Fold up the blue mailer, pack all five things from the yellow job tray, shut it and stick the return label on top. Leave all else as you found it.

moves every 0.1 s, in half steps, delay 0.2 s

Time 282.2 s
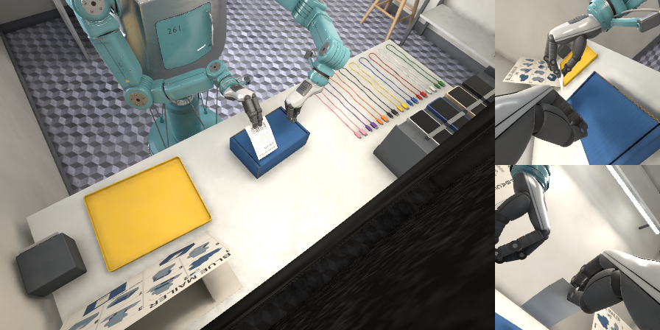C560 R521677391541553426526415454000t516543622i523552624m504554624e426690428 L547685403504600494577501564000t514457624i520449626m504452625e561648488

R493546514t506521490i497483491m501489494e493494473
R486534514e486502488
R485530517e486506502
R486530519i499484492
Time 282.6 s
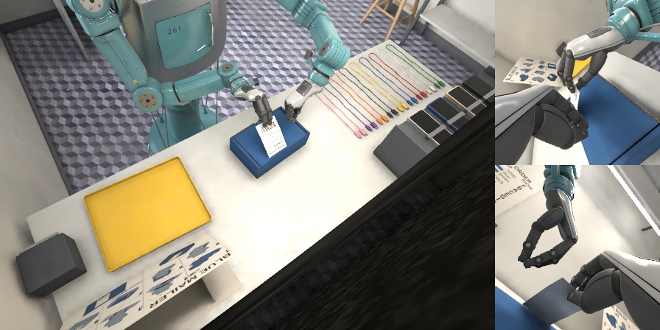C560 R524686395541553426526415454000t516543622i522552624m504553624e427689423 L547685403504600494577501564000t514459623i521449625m504451625e561648488

R486534514
R489534511i501486494m501491495 L497502497
R493532509i503488495m501494496 L482506484
R495526509t504522489i502486494 L462512466502500499500
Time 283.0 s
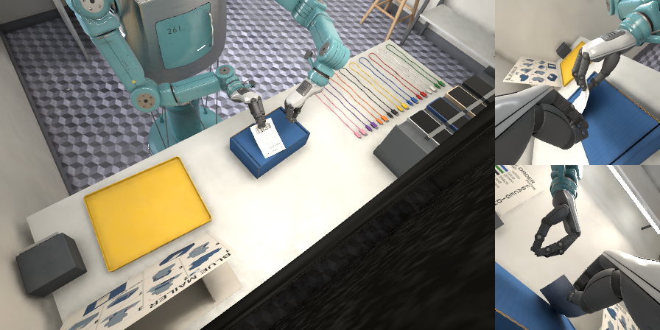C560 R521692399541553426526415454000t517543623i517553624m504550623e424690425 L547685403504600494577501564000t514459623i521449625m504451625e561648488

R496518506t502522489i500482491m501494496 L439518447
R498512501 L428524441
R500506500t502522490i502484493m500495498 L429538460500502500500
L442552485
